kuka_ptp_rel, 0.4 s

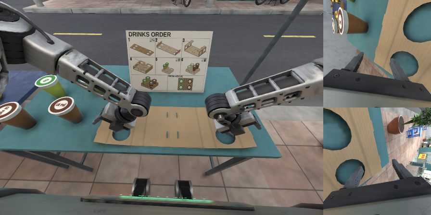R joints 98 36 -131 123 -106 104 -91, 325 -304 69, 1 -74 -67, 0 -67 74, 83. L joints 100 19 -130 117 87 -100 97, 322 230 69, 0 74 -67, 0 -67 -74, 76. Torso joints 376. Base. Head 2 52. Camera 115 3 462, 61 3 -79, 4 -100 0

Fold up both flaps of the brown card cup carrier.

R: PTP_REL {A1 -0.04, A2 0.18, A3 0.04, A4 0.00, A5 -0.13, A6 -0.22, A7 -0.14}
R: GRIP(87.8)
L: PTP_REL {A1 -0.03, A2 0.12, A3 0.05, A4 0.03, A5 -0.11, A6 0.17, A7 -0.05}
L: GRIP(87.8)
